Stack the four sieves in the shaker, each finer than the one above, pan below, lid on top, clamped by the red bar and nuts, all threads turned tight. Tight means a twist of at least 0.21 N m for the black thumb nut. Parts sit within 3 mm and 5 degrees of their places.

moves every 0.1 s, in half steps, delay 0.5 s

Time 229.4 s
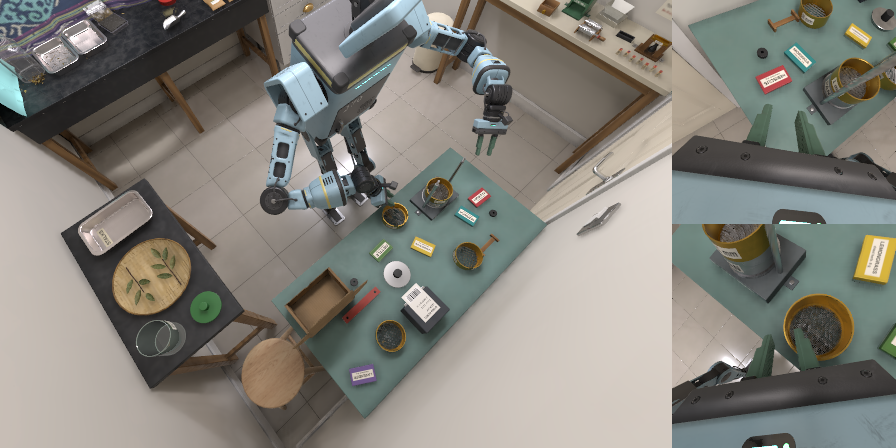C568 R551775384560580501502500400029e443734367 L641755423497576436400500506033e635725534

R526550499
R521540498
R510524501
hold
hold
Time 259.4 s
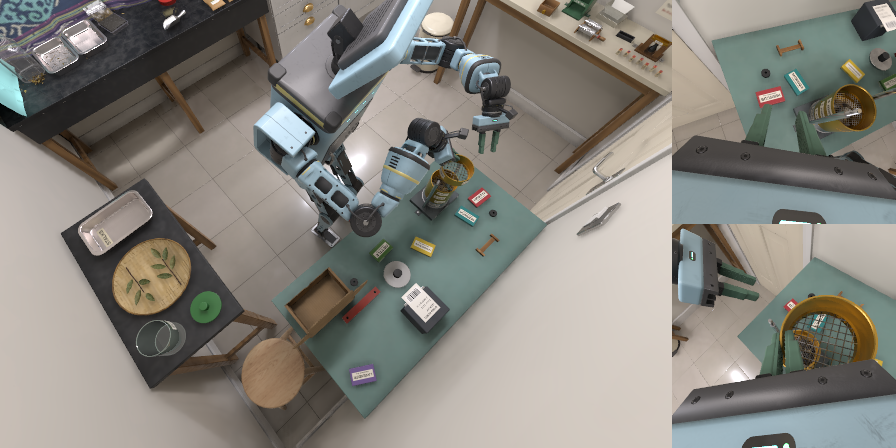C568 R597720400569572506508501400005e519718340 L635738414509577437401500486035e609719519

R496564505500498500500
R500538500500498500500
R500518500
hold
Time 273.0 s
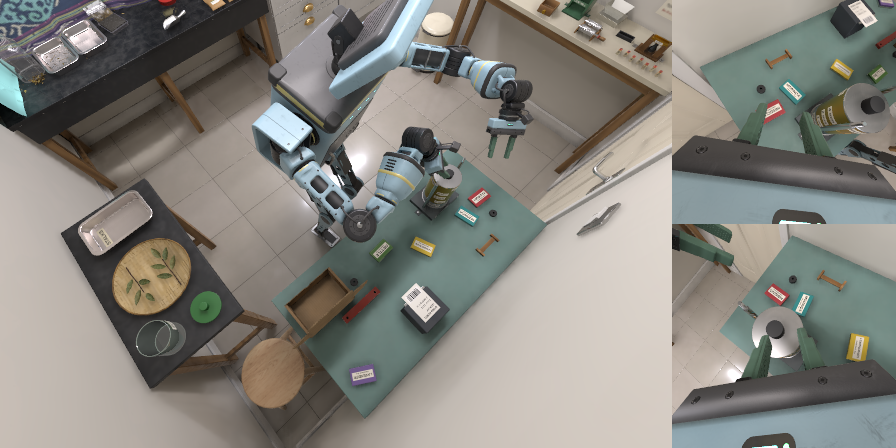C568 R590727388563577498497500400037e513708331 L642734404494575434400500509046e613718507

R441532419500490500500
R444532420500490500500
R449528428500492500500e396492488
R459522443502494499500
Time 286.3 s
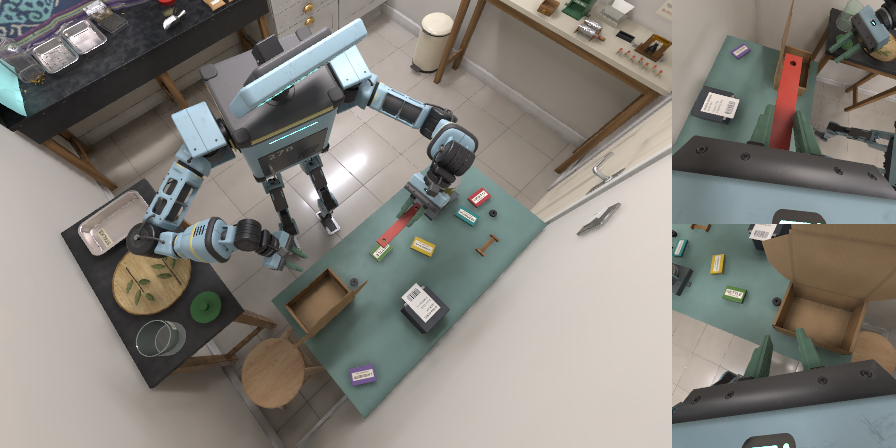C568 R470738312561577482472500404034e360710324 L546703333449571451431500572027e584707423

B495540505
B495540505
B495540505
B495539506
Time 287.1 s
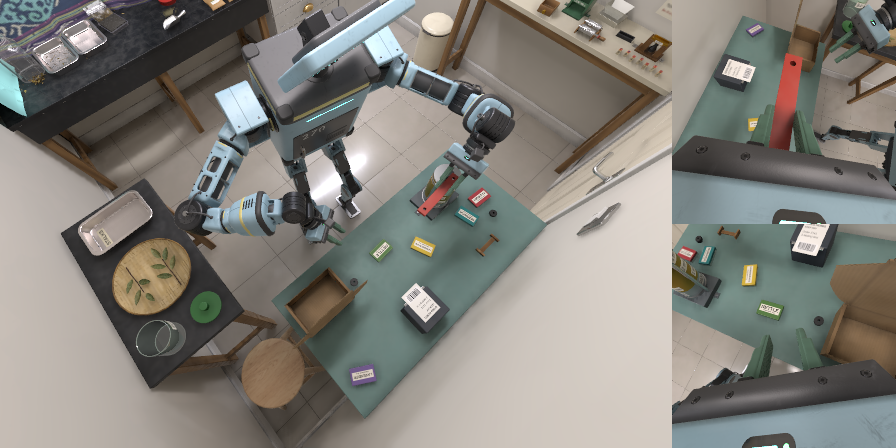C568 R502738334562577484475500403034e392710342 L577703357451571450428500570027e612707448

B495535505
B496534505
B496533505
B496531504
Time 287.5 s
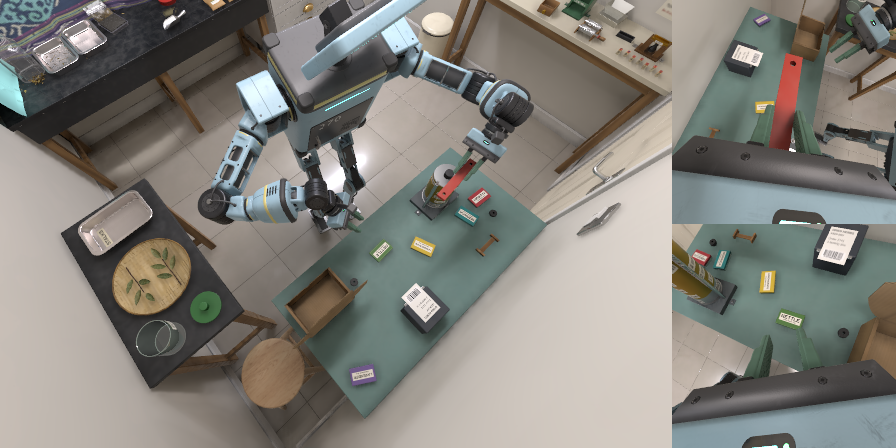C568 R518738345562577485476500403034e407710351 L592703370452571449427500568027e625707461

B496529504
B496527504
B496526504
B497524503
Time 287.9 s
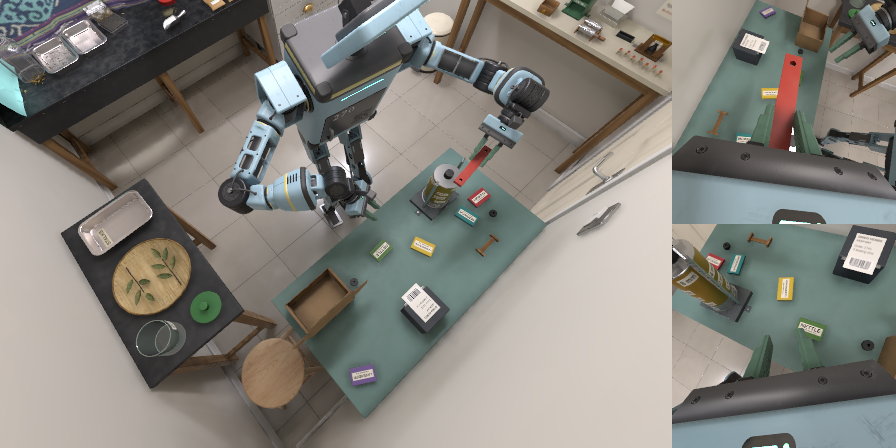C568 R532738356563577486478500402034e421710359 L606703381453571448426500567027e638707473

B498522503
B498519503
B498517502
B498515502
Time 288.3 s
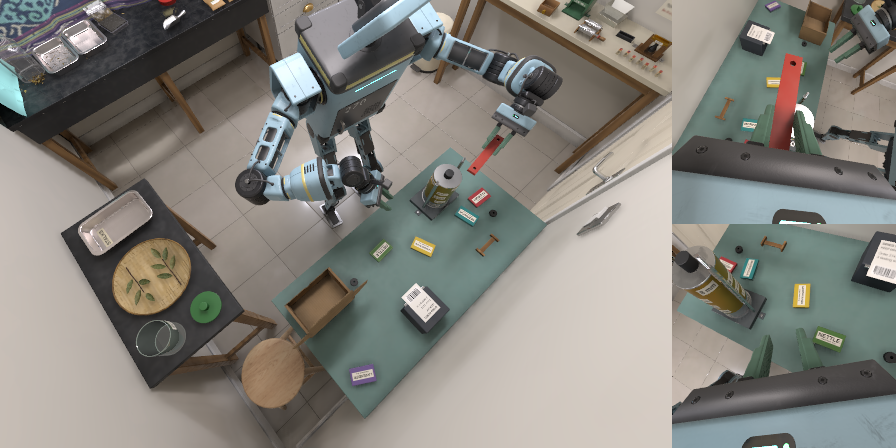C568 R543738364563577487479500402034e433710367 L617703391453571448425500566027e648707483

B498512502
B498510501
B499508501
B499505501
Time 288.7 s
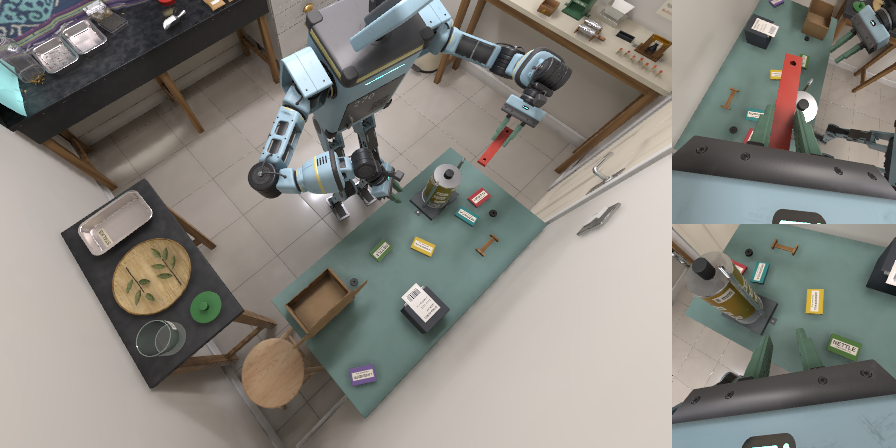C568 R552738371563577487480500402034e442710372 L626703398454571447425500566027e655707491

hold
hold
hold
hold
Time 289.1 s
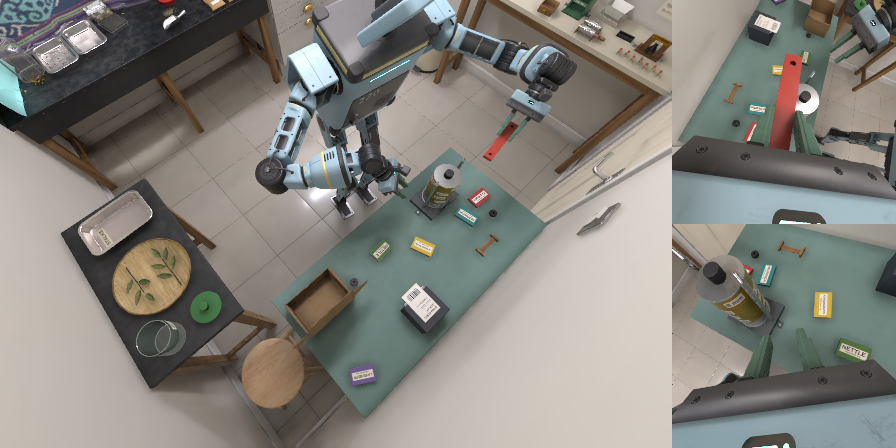C568 R557738375563577488481500402034e447710376 L631703403454571447424500565027e659707495

hold
hold
hold
L496502501
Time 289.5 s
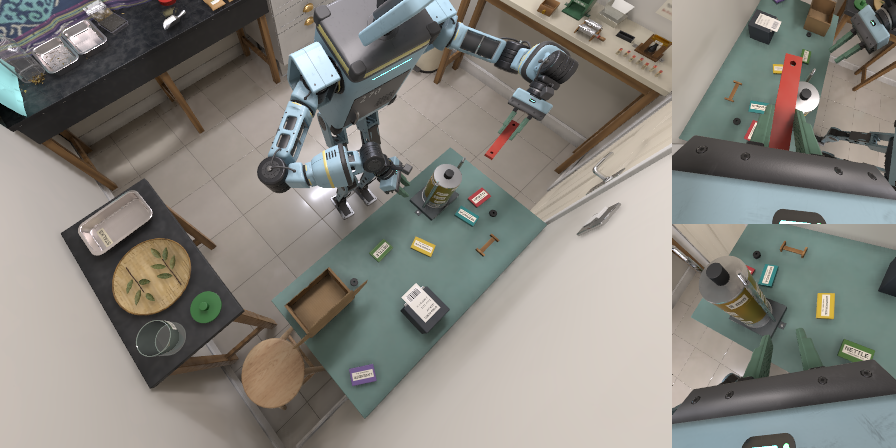C568 R558738376563577488481500402034e448710377 L631703404454571447424500565027e660707496

L472522502500504500500
L445544504500506500500
L425558503500508500500
L416564504500510500500
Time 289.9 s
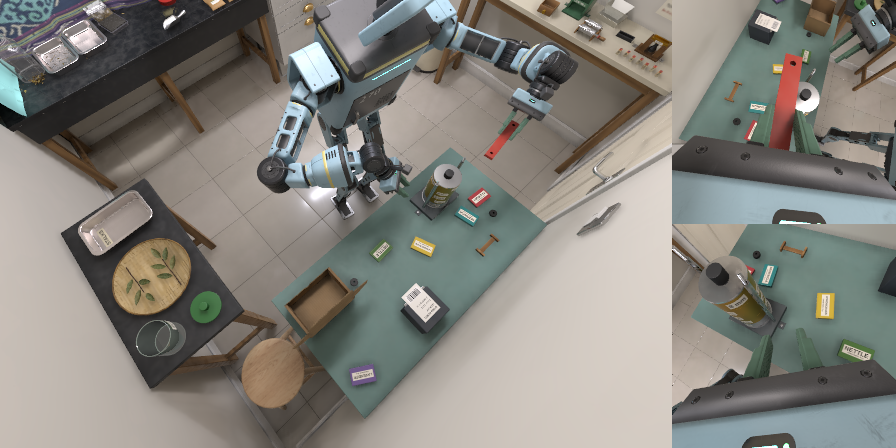C568 R558738376563577488481500402034e448710377 L631703404454571447424500565027e660707496

L414566505500512500500
L416564504500512500500
L427554503500510500500
L445544504501506502500
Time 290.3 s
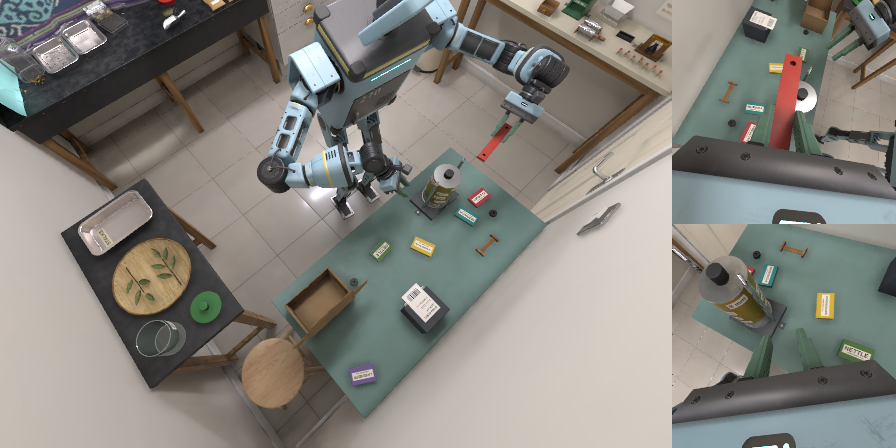C568 R558738376563577488481500402034e448710377 L625708404453571448426500567027e660710497

L468526502501504502500
L486512500500502500500
L496502501
hold
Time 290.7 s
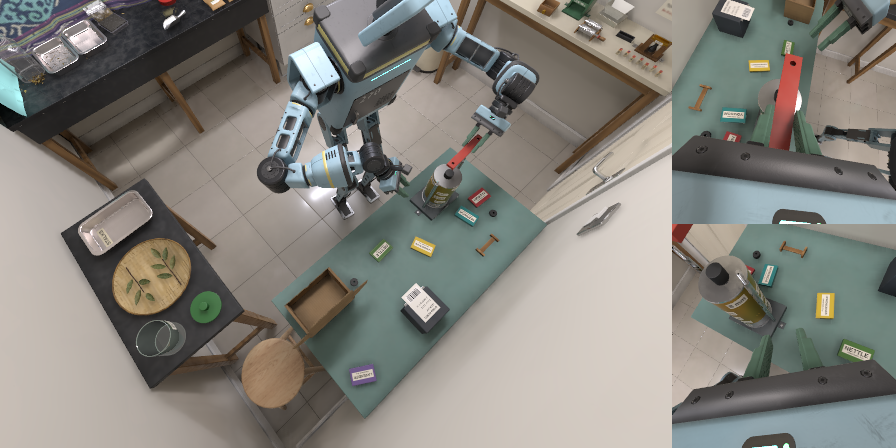C568 R558738376563577488481500402034e448710377 L607722405450572452431500573027e657719495

hold
hold
L500500500
hold
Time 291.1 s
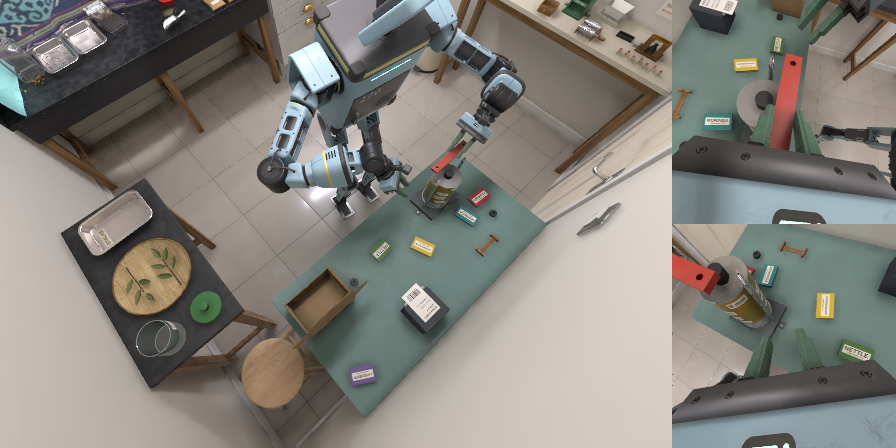C568 R558738376563577488481500402034e448710377 L599728405448572454434500575027e655723494

hold
hold
hold
L501500502
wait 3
L505500479
L511500459
L512504453
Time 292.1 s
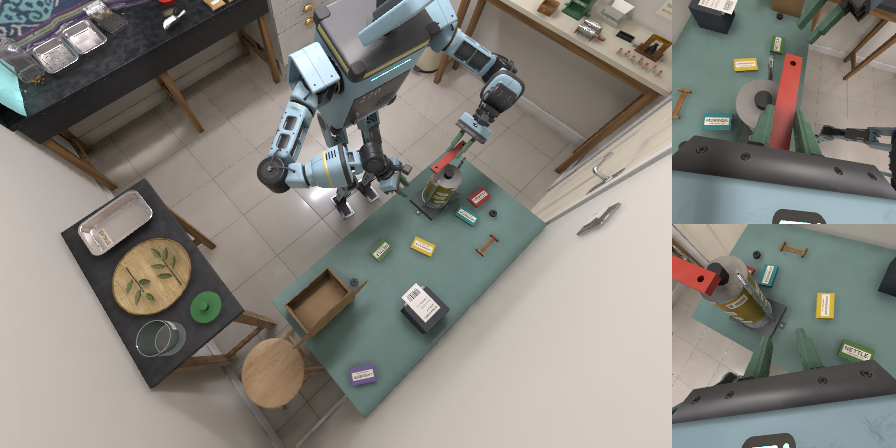C568 R558738376563577488481500402034e448710377 L598728405448572454434500575027e655723494

L510510462
L505514479
L501512494
L500508500
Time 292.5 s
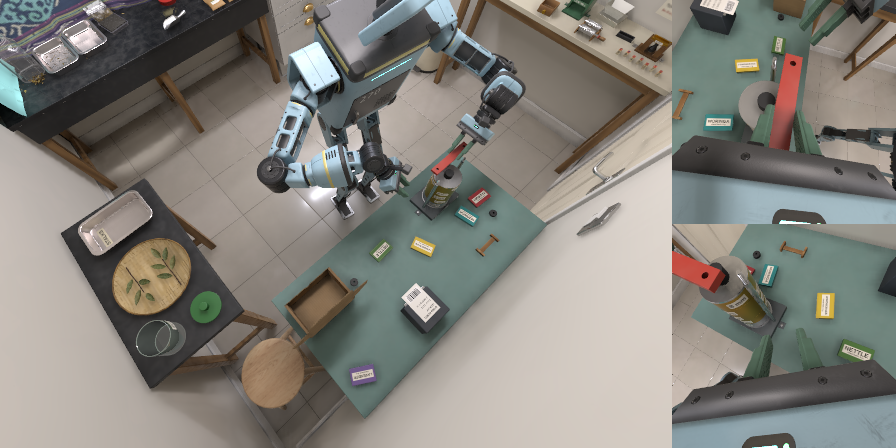C568 R558738376563577488481500402034e448710377 L599729403448572454434500575027e655723493

hold
hold
L502504499502498499500
L503506498
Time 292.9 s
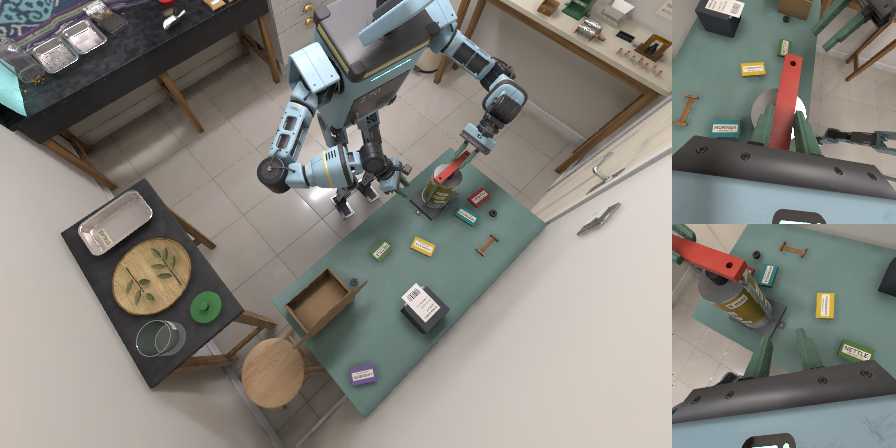C568 R558738376563577488481500402034e448710377 L601731396448572454434500575027e652723488

L503506498502496499500
L503506498502494499500
hold
L502506499
L502506499502500499500
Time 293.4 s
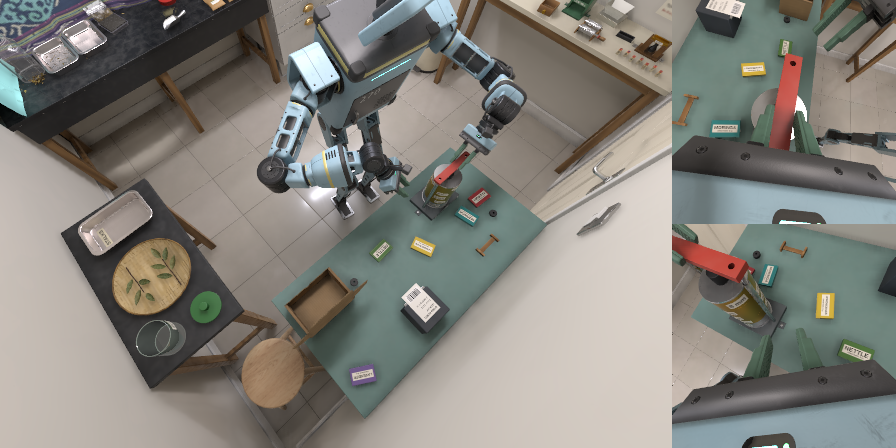C568 R558738376563577488481500402034e448710377 L601731396448572454433500575027e652723488

L500506500502502499500
L498506501502506499500
L498506501502508499500
L498506501502506499500
L498506504502506499500
L498506504502506499500
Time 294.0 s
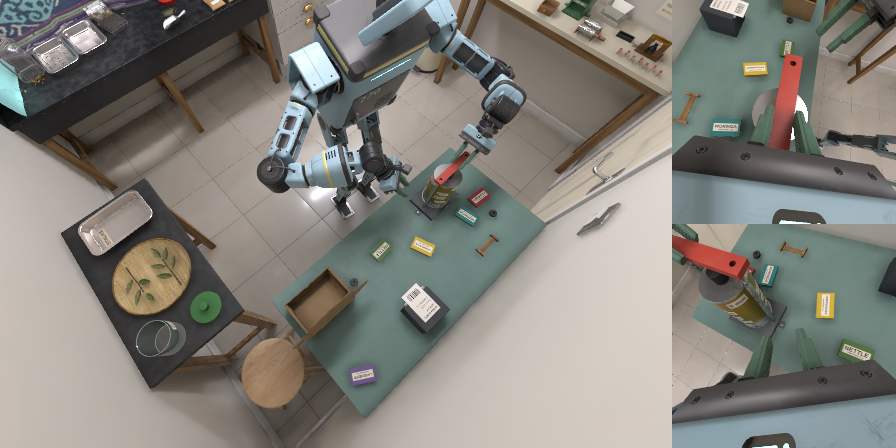C568 R558738376563577488481500402034e448710377 L601731396449572453432500573027e652723488

L498506501502504499500
hold
hold
L500508500502498499500
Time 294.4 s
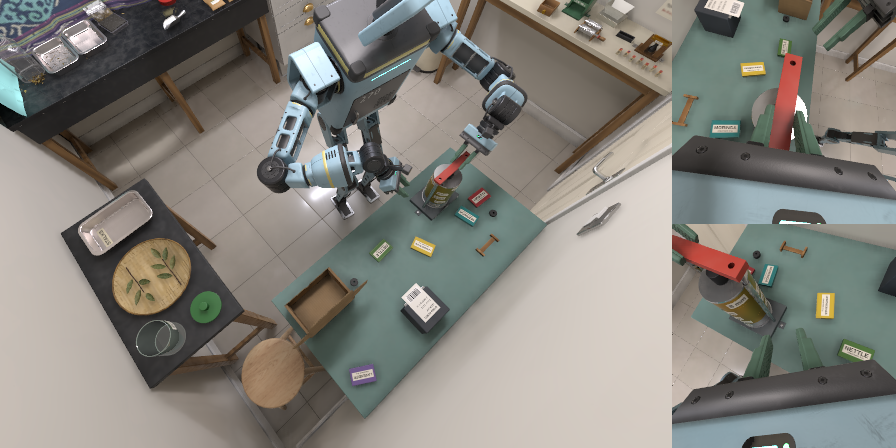C568 R558738376563577488481500402034e448710377 L601731396447572454434500575027e652723488

hold
L502508499502496499500
L502508499502494499500
hold
hold
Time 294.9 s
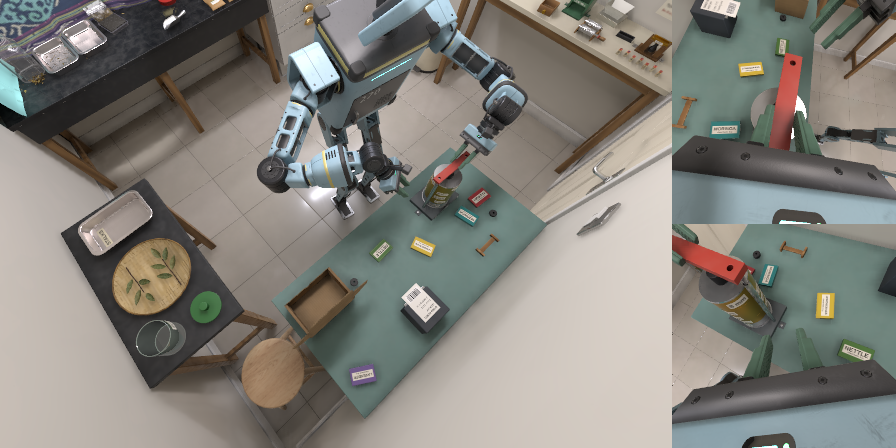C568 R558738376563577488481500402034e448710377 L601731396446572456436500577027e652723488

L499506496
L501506494
L504506495
hold
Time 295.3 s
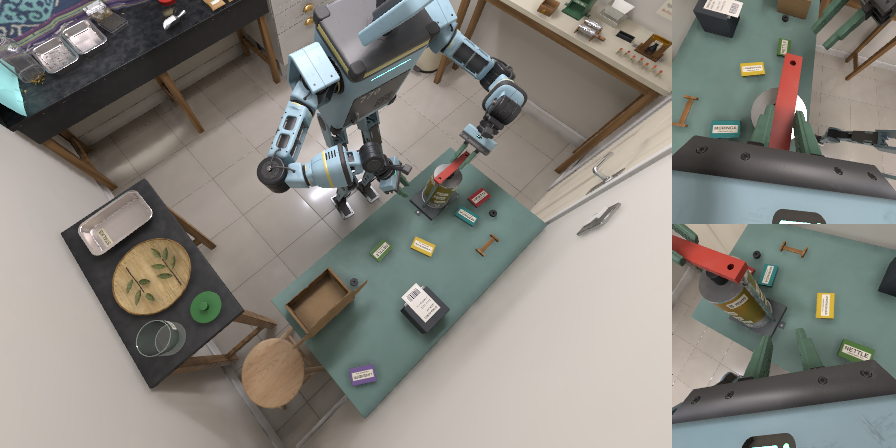C568 R558738376563577488481500402034e448710377 L601731396448572454434500576027e652723488

L506506501
L505506504
L502506506
L500506507
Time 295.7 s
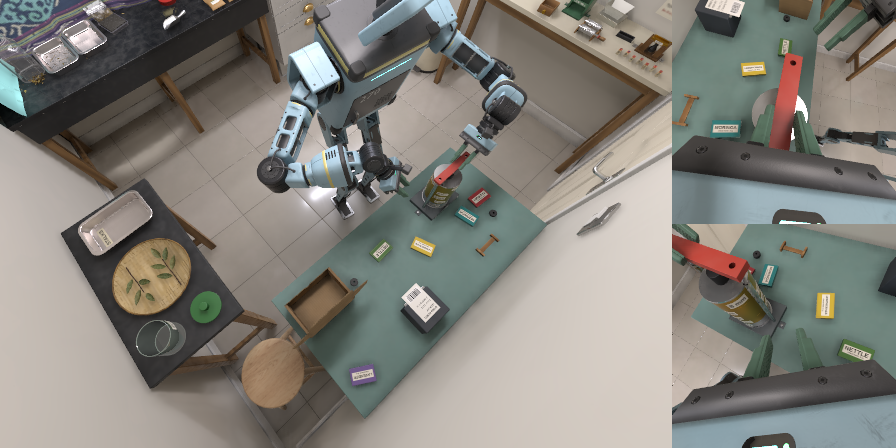C568 R558738376563577488481500402034e448710377 L601731396448572454434500575027e652723488

L497506507
L495506503
L494506502
L493506500
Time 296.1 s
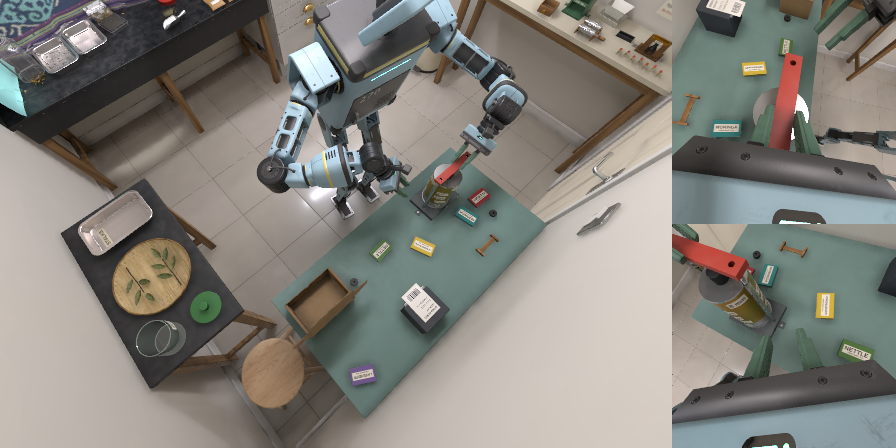C568 R558738376563577488481500402034e448710377 L602731396448572454434500575027e652723488

L493506497
L494506494
L498506494
L501506494
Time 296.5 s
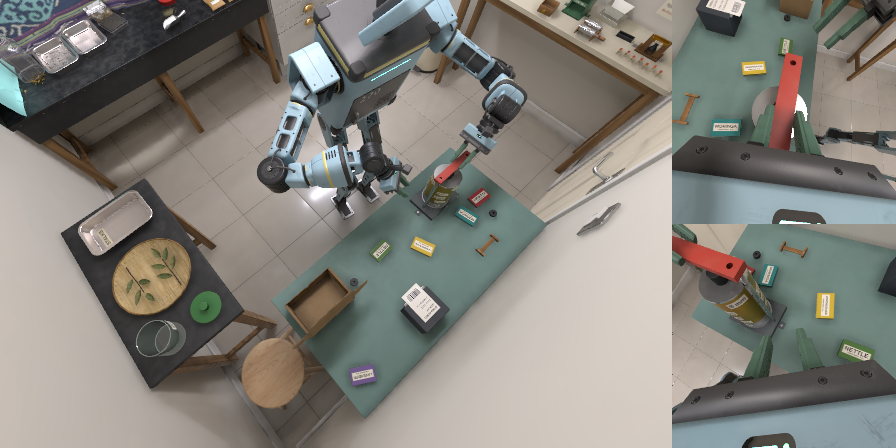C568 R558738376563577488481500402034e448710377 L601731397448572454434500575027e653723489

L504506495
hold
L503500501
L501498504
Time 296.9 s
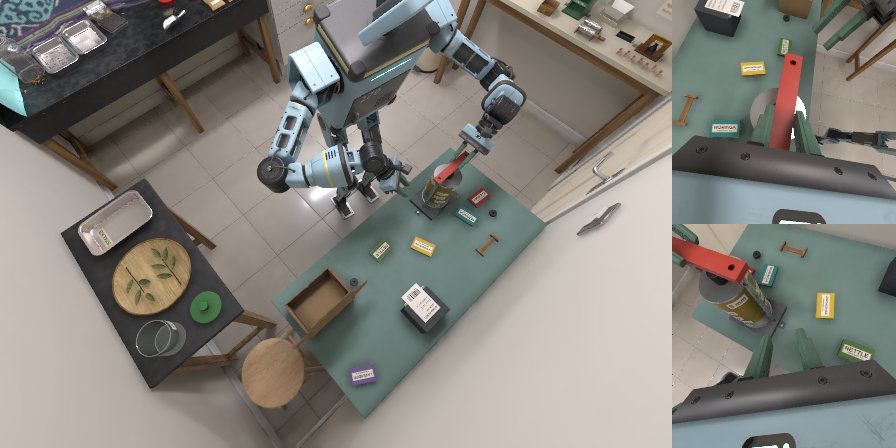C568 R558738376563577488481500402034e448710377 L600731396448572454434500575027e652723488

hold
L502500503
L502500503
hold
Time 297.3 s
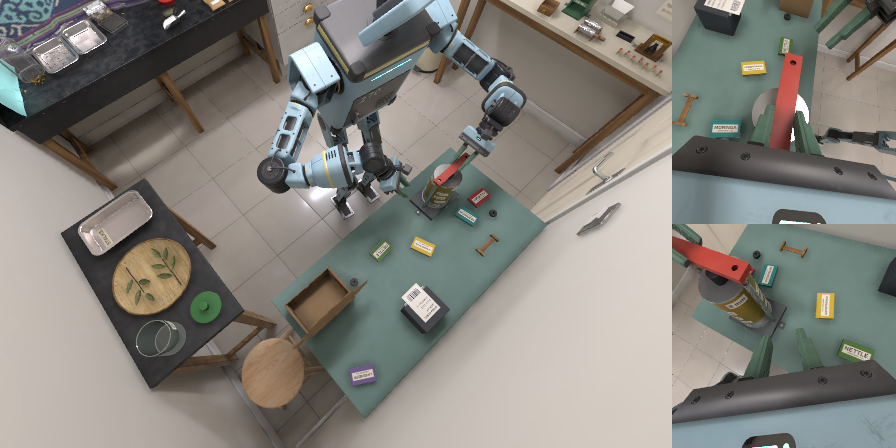C568 R558738376563577488481500402034e448710377 L601732395448572455434500575027e652723487

hold
L502508503
L501518502
L503524501
L502522499
L500514500
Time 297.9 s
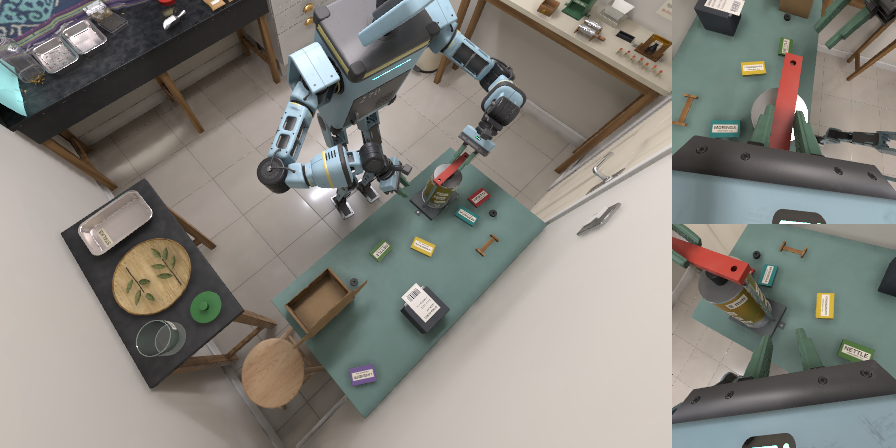C568 R558738376563577488481500402034e448710377 L601732396448572454434500575027e652723488

hold
hold
hold
L500500500500500500523
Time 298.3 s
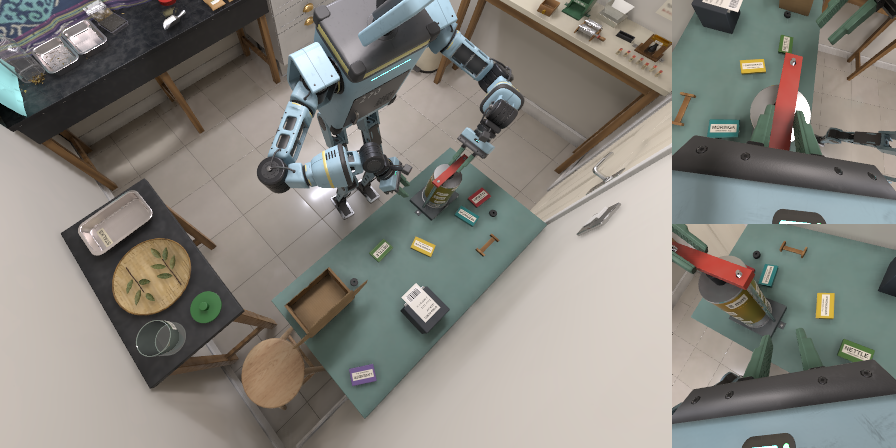C568 R558738376563577488481500402034e448710377 L601736396448572454434500575027e652725488

hold
hold
hold
L509486506
L522460514
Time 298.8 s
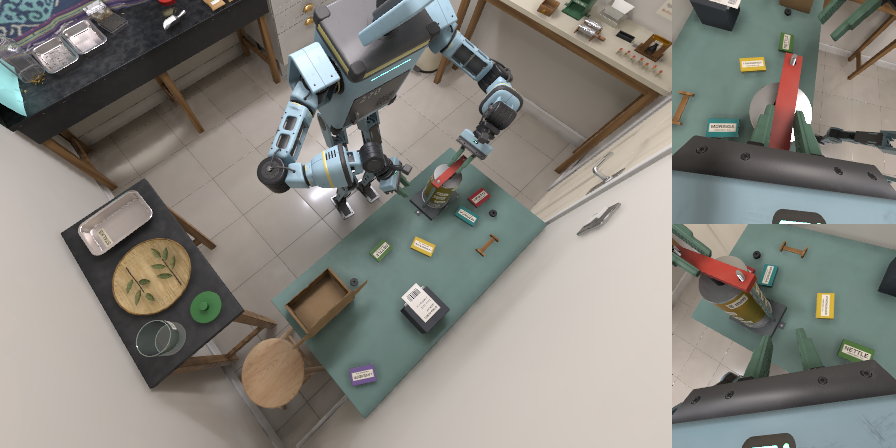C568 R558738376563577488481500402034e448710377 L601737396448572454434500575027e652725489

L543442510500492500500
L566444494500480500500
L578474479501470502500
L578524472501466502500
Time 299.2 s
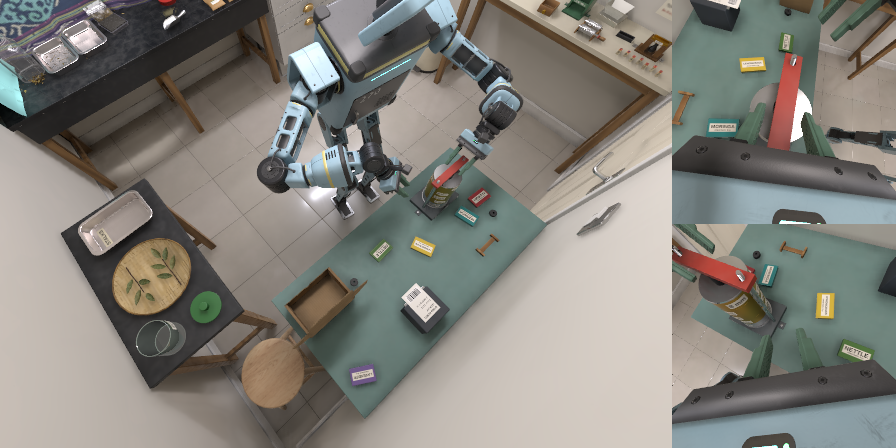C568 R558738376563577488481500402034e448710377 L601737396448572454434500575050e652725489

L576562470500464500500
L570580472499464498500
L567586474500464500500
L565590475500466500500
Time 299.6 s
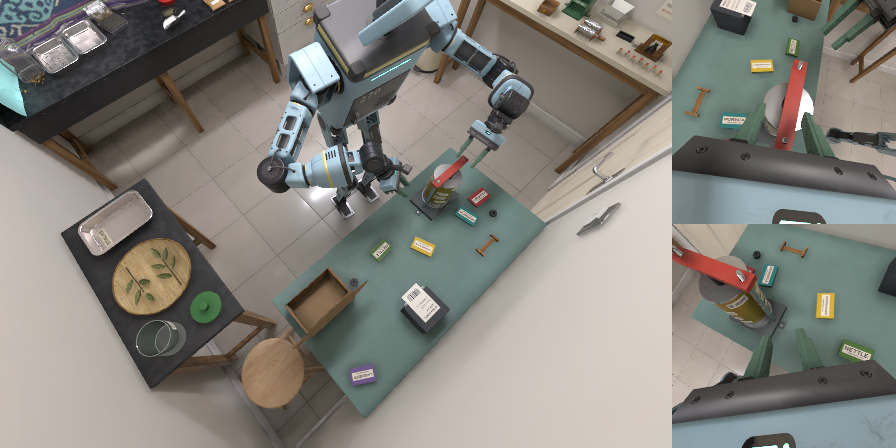C568 R558738376563577488481500402034e448710377 L610727397452572451429500570050e655720491

L565590475500466500500
L565590475500466500500
L566590477501466497500
L565590478501466497500
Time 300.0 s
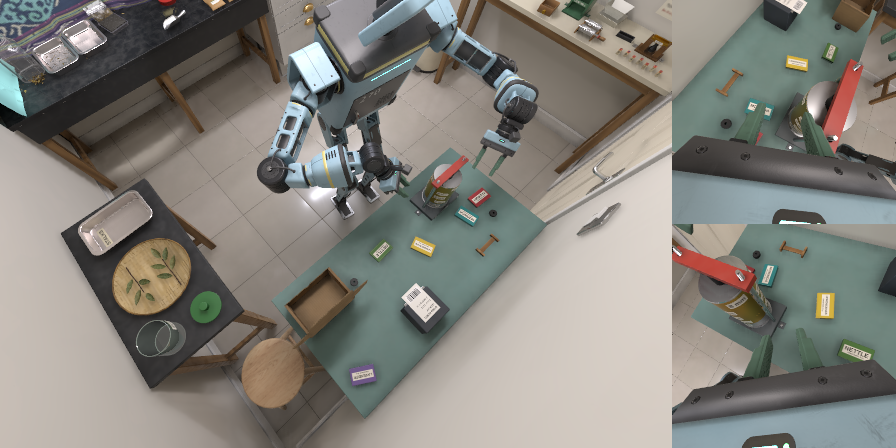C568 R558738376563577488481500402034e448710377 L626737390466573440413499549050e655723495

L560582479500468500500
L550568481500474500500
L534548487500482500500
L519526492500490500500
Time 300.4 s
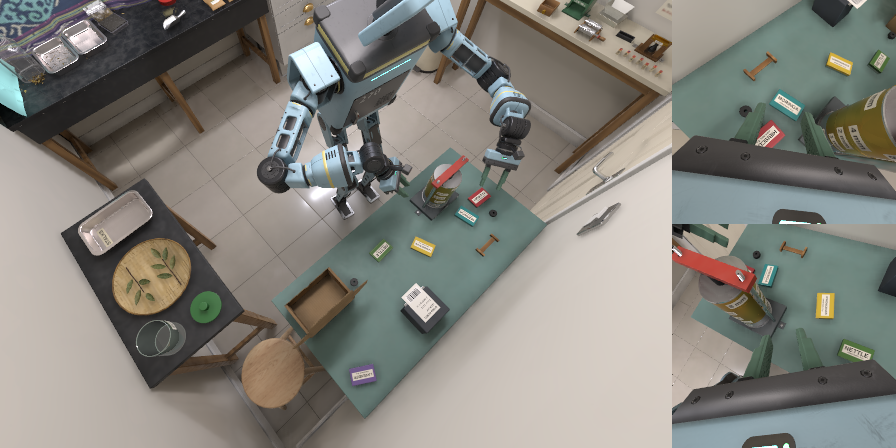C568 R558738376563577488481500402034e448710377 L641757385482573434403499525050e653730497

L508510497499494498500
hold
L500500500500500500500
hold
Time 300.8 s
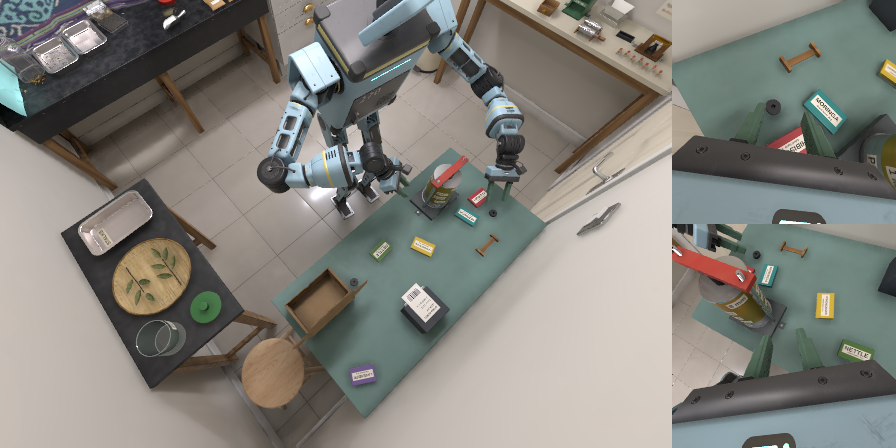C568 R558738376563577488481500402034e448710377 L654775381498573432400499503050e649736495

hold
hold
L498516489
L498534479
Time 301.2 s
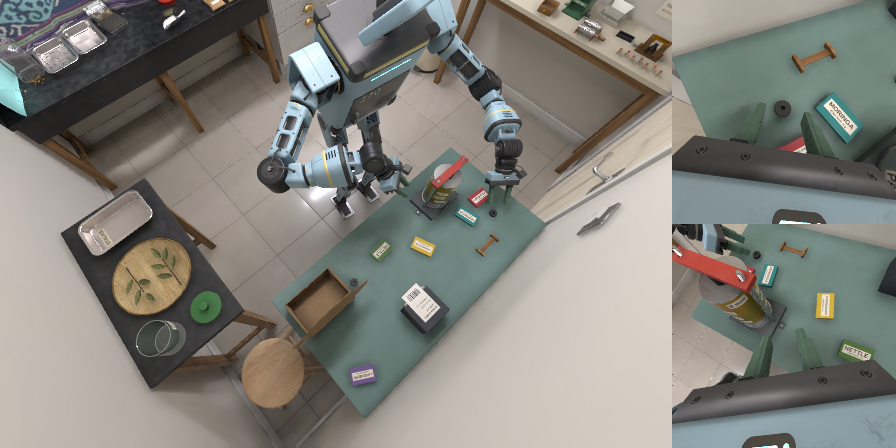C568 R558738376563577488481500402034e448710377 L656778380502573432400500497050e647737494

L499542477
L500538478
L499534481
L499528484
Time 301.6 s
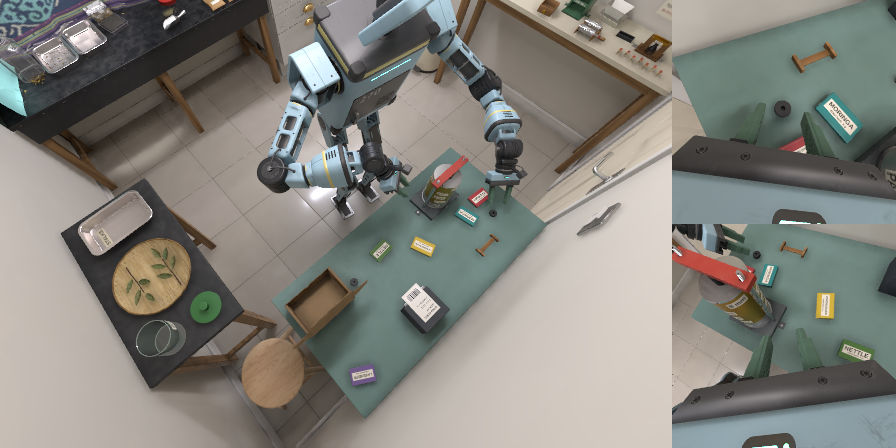C568 R558738376563577488481500402034e448710377 L656778380502573432400500497050e648737494

L501516490
hold
hold
L499500503500500500460
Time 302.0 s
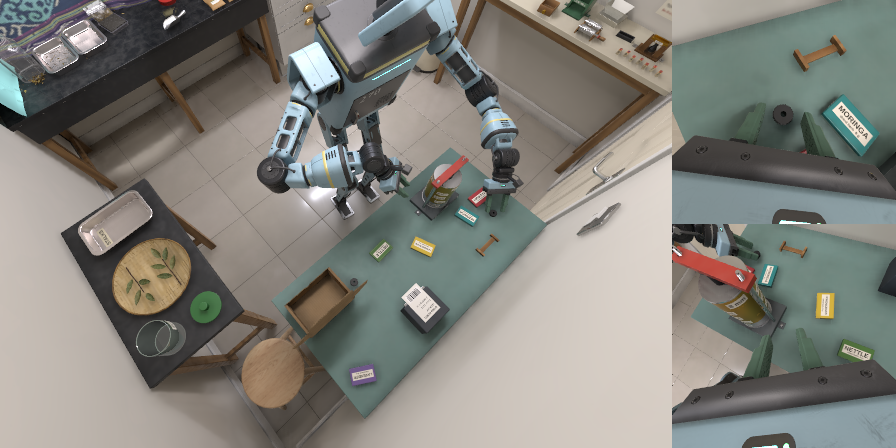C568 R558738376563577488481500402034e448710377 L656787375501573432400500498050e644739489

L500500500500500500460
L500500500500500500460
L500500500500500500466
hold
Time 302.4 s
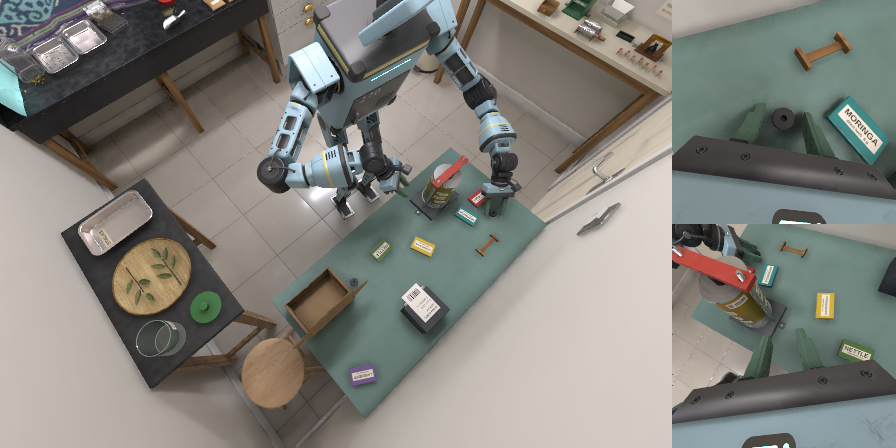C568 R558738376563577488481500402034e448710377 L656790373501573432400500498050e641739486

L500500500
hold
hold
L498466501
